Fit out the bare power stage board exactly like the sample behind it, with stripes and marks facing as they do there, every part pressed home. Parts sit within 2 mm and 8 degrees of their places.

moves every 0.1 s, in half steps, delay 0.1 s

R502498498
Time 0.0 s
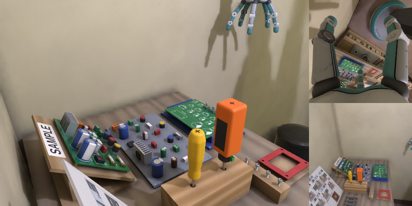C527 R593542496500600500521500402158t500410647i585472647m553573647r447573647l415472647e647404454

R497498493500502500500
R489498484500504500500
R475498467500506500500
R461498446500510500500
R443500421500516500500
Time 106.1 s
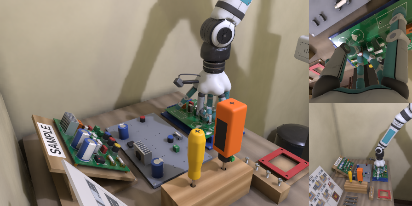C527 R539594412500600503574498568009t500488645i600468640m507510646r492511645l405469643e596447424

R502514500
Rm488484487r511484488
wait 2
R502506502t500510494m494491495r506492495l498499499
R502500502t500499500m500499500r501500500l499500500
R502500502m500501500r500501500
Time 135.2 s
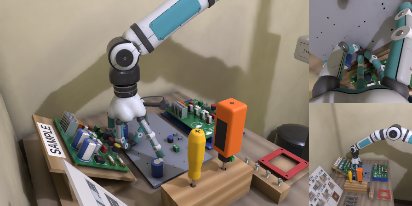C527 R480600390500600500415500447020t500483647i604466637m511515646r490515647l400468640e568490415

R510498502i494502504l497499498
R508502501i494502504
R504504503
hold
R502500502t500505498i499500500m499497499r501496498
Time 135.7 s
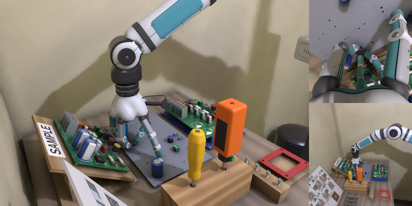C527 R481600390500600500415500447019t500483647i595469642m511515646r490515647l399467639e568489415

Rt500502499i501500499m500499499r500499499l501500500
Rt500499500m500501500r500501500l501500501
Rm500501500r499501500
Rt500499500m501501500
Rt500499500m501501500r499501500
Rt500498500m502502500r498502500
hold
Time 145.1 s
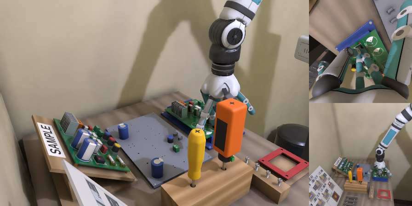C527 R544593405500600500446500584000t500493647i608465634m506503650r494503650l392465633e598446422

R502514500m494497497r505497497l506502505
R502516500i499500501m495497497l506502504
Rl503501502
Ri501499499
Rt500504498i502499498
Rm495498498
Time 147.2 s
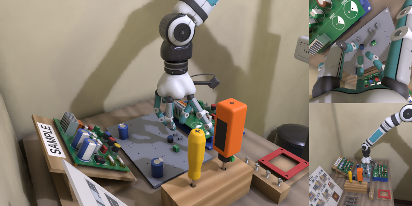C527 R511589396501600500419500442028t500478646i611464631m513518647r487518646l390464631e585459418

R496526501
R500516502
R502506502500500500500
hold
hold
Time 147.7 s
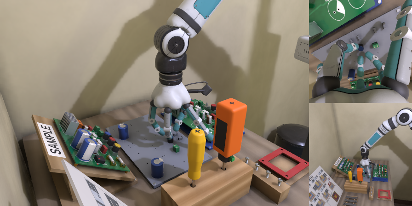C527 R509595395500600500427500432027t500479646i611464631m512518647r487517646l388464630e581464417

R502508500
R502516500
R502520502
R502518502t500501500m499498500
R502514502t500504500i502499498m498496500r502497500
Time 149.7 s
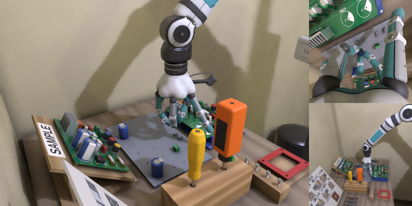C527 R514588401500600500427500432011t500486646i597469642m507511646r491511646l398467638e587456421

R594486612t500522486i503499498m489483487r512485488l507502504
R592496612t500524484m488481486r514483487l507502504
R580506598
R563514576t500523484l505502502
R537522545m487482485r513483486
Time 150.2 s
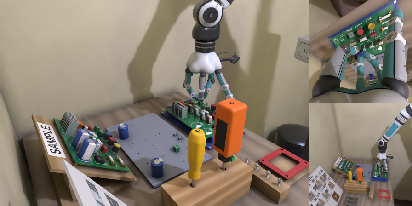C527 R537584430500600499427499432011t500487646i597469642m508511646r492511646l407470643e601443434

R515526519t500521486m488483487r512485488l503501501
R505520505t500519488m489485489r511487490
R502510500t500516490m490487491r509488491
hold
R502500500
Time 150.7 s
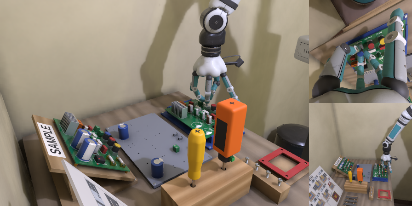C527 R542590436500600500427500432011t500487646i597469642m508511647r492511646l411471645e600443436

hold
hold
R502500502497500495500
R502500502495500493500
R502502502497500495500
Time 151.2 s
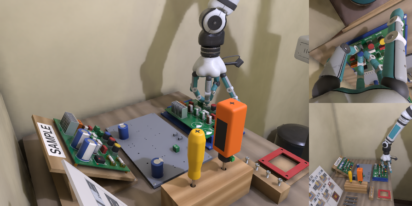C527 R542590436502600499427501432011t500487646i597469642m508511647r491511646l411471645e599444437

hold
R502500500m491486490r511488491
R500504500
R500508502
R502512502
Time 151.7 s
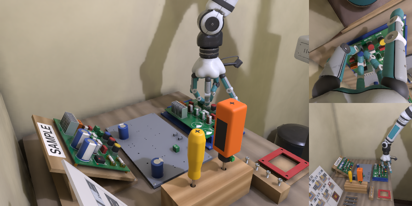C527 R542591435504600498427501432011t500487646i597469642m508511647r492512646l411471645e598445437

R502516502
R502518500
R502516500
R502520500t500519488m488486489r510487490
R502520502t500522485m487484487r510485488
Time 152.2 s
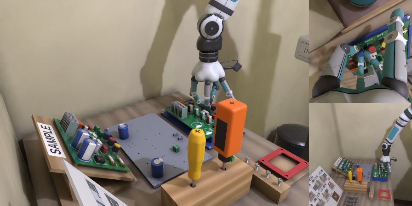C527 R542594436503600498427501432010t500486646i597469642m509510646r493511645l411471645e596446437

Rt500524483m486483486r511484487
R504516501m485483486r511484488
hold
R504514501t500518489m489487490r509488492
R504508501t500506497i501500500m496495497r503496498
R504502501t500499500m501500500r501500500
R504500501r500501500
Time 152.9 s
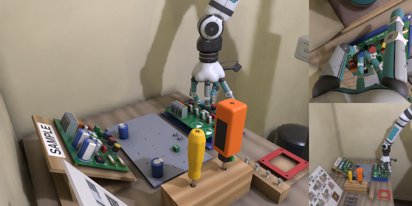C527 R542594436503600498427501432011t500486646i598469642m509509646r493511645l411471645e595447437

R504498501m500501500
R504484503t500500499i499500501r499501499
R502466500i500500501m500501499l498499499
R489454494498496500500t500496499i501499499m503504499r498503499l497499499
R470454486500492500500t500491500i508497494m505508500r494507501l487496493
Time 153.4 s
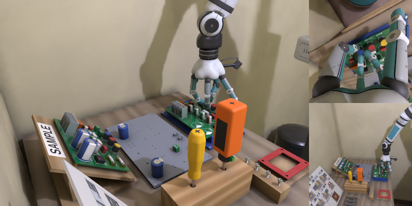C527 R542591436504600498427501432015t500484646i598469642m510511646r491513644l411471645e598445437

R442470471500488500500t500489501i509497493m506511501r492510502l484495490
R414488456500482502500i508497494r494507502l485495490
R392500446502476502500i510497492l489496492
R377500439502472502500l492497494
R371498436499470504500
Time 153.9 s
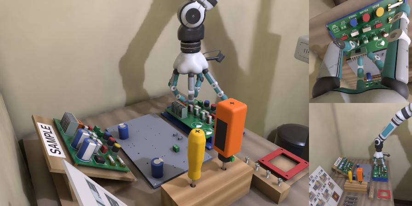C527 R523584426503600499437501422038t500473646i605466636m516522646r484522646l392465634e592449432

R373498437499470504500i504499496
R381498440499472504500i503499497l498500498
R388500445499474504500i503499497r500501500
R401502452499478504500l497499497
R414506458499480504500
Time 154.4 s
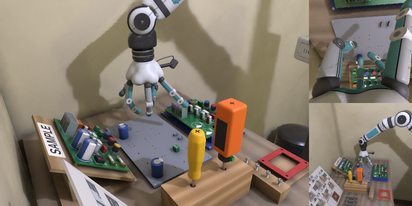C527 R489584409502600500461501408039t500472646i610465632m517522647r484522646l390464631e575471424

R438514471499486504500i503499497
R466522484499492504500
R487518494
R496510499
R500504502
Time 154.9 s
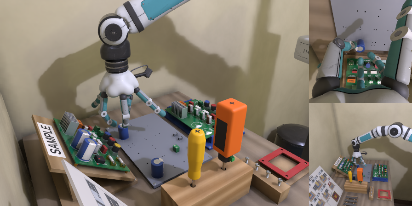C527 R474589401501600500472500404040t500472646i611464631m517522647r484523646l388464630e567488420

hold
hold
R502506502
R502516502
R504520503
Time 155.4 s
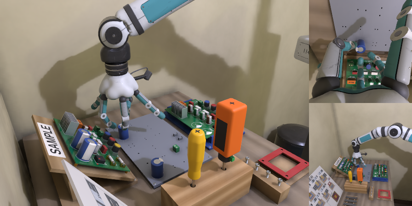C527 R474591401500600500471500404040t500472646i611464631m517522647r484523646l388464630e567489420

R502520502t500501500i502499498m499499500r500499500l499500499
R502514502t500505500m497496500r502497500
R502506502
R502500502t500505500m497496500r502497500
Rt500505500m497496500r502496500
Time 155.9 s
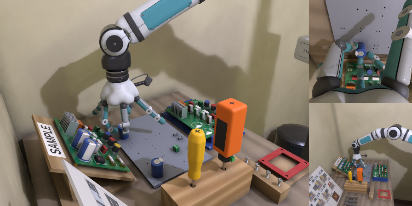C527 R474595401500600500471500404032t500477646i612464630m514519647r485520646l389464631e566492420

Rt500505500m497496500r502497500
Rt500499500m499500500r503497500
Rt500499499r501499500
Rt500509496i499500500m495493496r504495497l499500499
Rt500518491i496501503m491487492r507490493l502501502
R502494502i493502506l505502504
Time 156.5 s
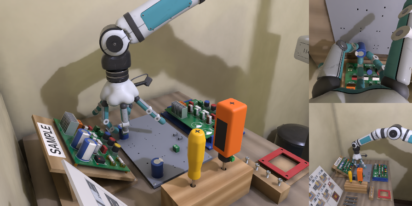C527 R474595401500600500471500404027t500479646i612464630m513518647r487517647l390464632e566492420

R502488500t500515492i494502505r507490494l507502505
R504482501i496501503l506502505
R506472503500504500500i497501502l506502504
R508464503500510500500l506502504
R517464505500526500500
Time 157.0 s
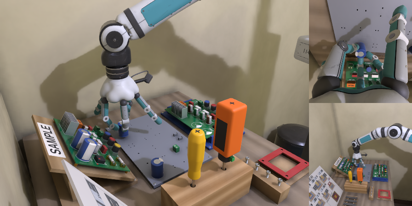C527 R474592401500600500470500405025t500481646i600467640m512517647r488517646l397467638e567489420

R528470505500542500500i502500499l506502503
R539482507500560500500m491487492r507489493l506502503
R550492507500578500500t500517490m490485491r508487492l506502503
R557496508500590500500t500519489m489484490r510486491l506502503
R563498511498598500500t500521488m489483490r510486491l504501502
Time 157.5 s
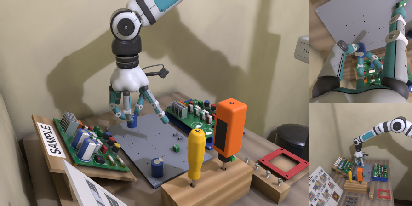C527 R482586403500600500430500429024t500481646i599468641m512517646r488517646l407470643e572477421

R565498512498602500500
R565498512500604498500t500520488
R565498510500606498500
R565498510500606500500
R565496510500604500500
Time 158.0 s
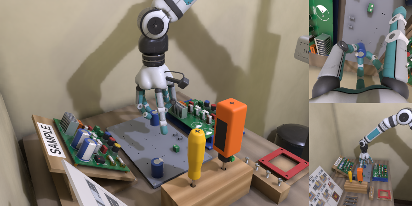C527 R500586405500600500402500517024t500481646i600468640m512517647r488517646l410471645e581463422

R565496512498600498500
R563498511498600498500
R563498511500602500500
R563498509500602500500
R557498508500592500500
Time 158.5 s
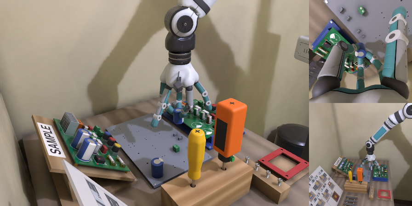C527 R517586407500600500459500591024t500481646i600468640m512517647r488517646l410471645e590453424

R549498509500578498500m490482488
R537498507500560498500
R527500507500542500500
R515506505500524500500
R506510503500510500500
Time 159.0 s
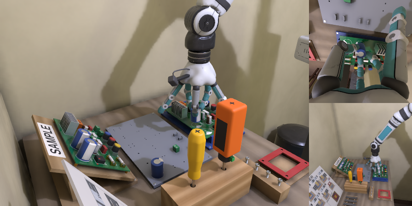C527 R529586409500600500525500597024t500481646i600468640m512516647r488517646l410471645e596448425

R504510501t500518490i499500500m491485490r508487492l501500500
R502506500t500514493m493487493r506490495
R502502502500500500500
R502498502i496501502r506490494
Rt500515492i495501503
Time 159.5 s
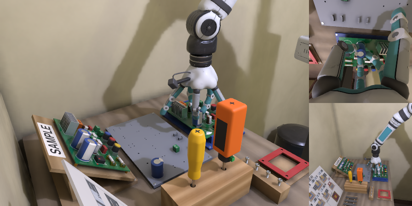C527 R530588409500600500529500596024t500480647i598468641m512516647r488517646l411471645e595448424

hold
Ri496501502
R502500502497502504500
R503502505
R503500505499502504500i498501501
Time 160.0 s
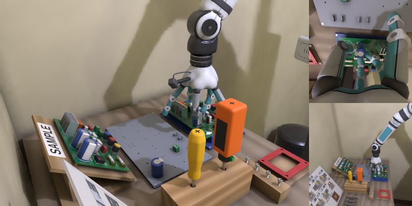C527 R530589409499600499530501595024t500480647i592470644m512516647r488517646l411471645e595448424

R502500502
R502502502
R502504502
R502508502t500516491i499501500m492487492r506489494
R502514502t500518490m491485491r508488493
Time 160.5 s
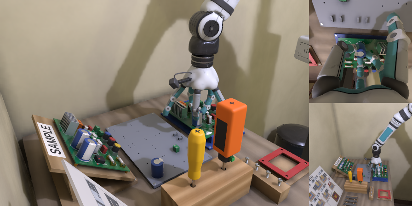C527 R530589409497600499530501595024t500480647i591471645m513516647r488516645l411471645e595448425

R502518502t500520488i499500500m490484489r509486492
R502518502m489483489r509486491
Rt500520488
Rt500520488m488484490r510486491
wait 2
R502506502t500511494m494492495r505493496
R504500503t500499500m500499500r500499500
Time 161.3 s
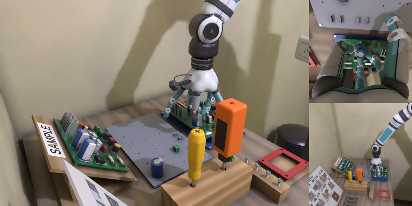C527 R530591409497600499530502595024t500481646i589471645m512516646r488517645l411471645e594449424

R502500502m501500500r499500500
R502498502
R502484500t500500499m500501500r500501500
R502470500i502500499m500500499r501500500l498499499
R500464498500498500500t500497499m501503499r499502499
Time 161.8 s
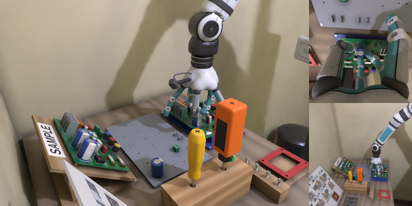C527 R530589409498600499530501595028t500479646i589471645m513518647r486518646l411471645e595448424

R494468489500492500500t500494501i510497495m503505500r497504500l490497495
R475482461500478498500t500494501i515495491l484495491
R454494431500462498500i515495490r498503501l484495490
R438500404500448498500i512496491l488496491
R427498385500440500500i509497493l492497493
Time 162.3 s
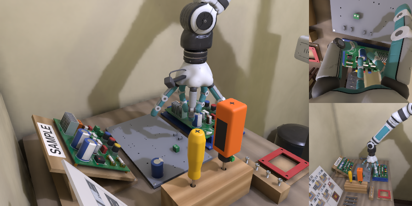C527 R522583398499600500509501600039t500473646i604466636m516523647r484522646l395466636e595449421

R424498379500436500500i506498495l494498495
R426500383500436500500
R435506399500444500500
R448512417498454500500i501499499
R468520450498472502500
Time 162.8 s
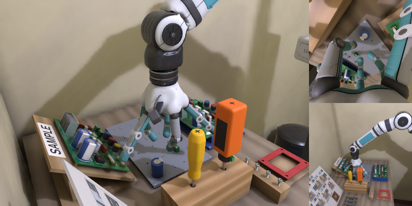C527 R503585367500600501454500589039t500472646i612464630m516523647r484522646l387463629e583467406

R485526481500488502500
R496518497
R502510502
hold
R502500502
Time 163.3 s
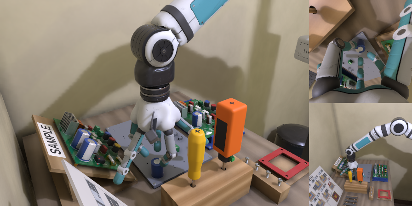C527 R500590362500600501446500584039t500472646i613463629m516523647r484522646l388463630e579476402

hold
hold
R502506502
R502514502
R502520502
R502520502t500502500m499498500r500499500
